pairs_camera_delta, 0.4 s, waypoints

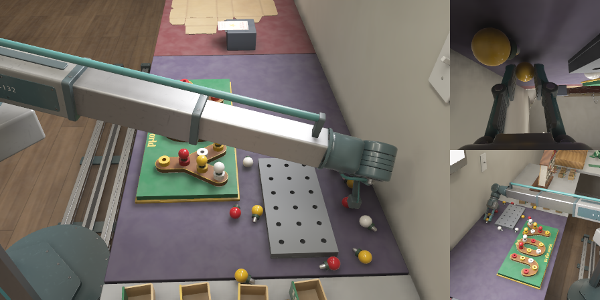R 292 28 947, 0 3 100, -100 0 0, 24. Base. Camera 1457, 0 -73 -69

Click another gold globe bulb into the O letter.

position x=-38 y=-52 z=-23 rotation rx=-8.8 ry=+1.9 rz=-2.9 grip=-24 | base forward=+0 left=+0 turn_left=+0.0
